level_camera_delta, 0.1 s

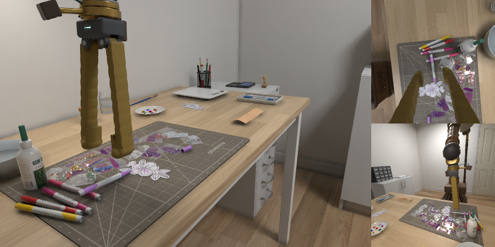R -157 187 462, -6 99 -10, -84 0 54, 62. Camera 1030, -1 32 95, 100 4 0

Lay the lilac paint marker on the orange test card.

R500504500500500500500
